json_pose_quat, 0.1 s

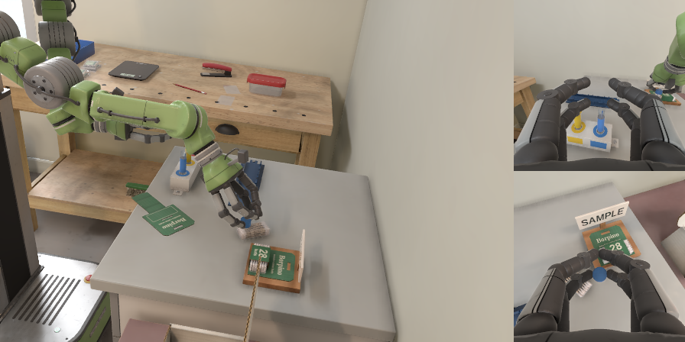R 767 -310 93, 67 -23 -70, -33 -94 0, 0, tips 19 -7 146, 18 6 145, -18 18 146, -18 -18 146. L 511 -92 174, 98 17 0, 17 -98 0, 25, tips 18 20 146, 18 -21 147, -18 -21 146, -18 21 147. Base. Camera 820 -1127 679, -5 87 -50, 99 13 11
{"right": {"position": [0.767, -0.310, 0.093], "rotation": [0.063, 0.910, -0.157, 0.379], "gripper": 0.000, "thumb": [0.019, -0.007, 0.146], "index": [0.018, 0.006, 0.145], "middle": [-0.018, 0.018, 0.146], "ring": [-0.018, -0.018, 0.146]}, "left": {"position": [0.511, -0.092, 0.174], "rotation": [0.062, -0.703, -0.061, -0.706], "gripper": 0.025, "thumb": [0.018, 0.020, 0.146], "index": [0.018, -0.021, 0.147], "middle": [-0.018, -0.021, 0.146], "ring": [-0.018, 0.021, 0.147]}, "base": [0.000, 0.000, 0.000]}

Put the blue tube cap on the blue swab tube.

{"right": {"position": [0.769, -0.307, 0.093], "rotation": [0.065, 0.910, -0.157, 0.378], "thumb": [0.019, -0.005, 0.145], "index": [0.018, 0.004, 0.144], "middle": [-0.018, 0.012, 0.144], "ring": [-0.018, -0.011, 0.144]}, "left": {"position": [0.513, -0.089, 0.173], "rotation": [0.061, -0.704, -0.061, -0.705], "index": [0.018, -0.021, 0.146], "ring": [-0.018, 0.020, 0.146]}, "base": [-0.011, -0.006, -0.027]}
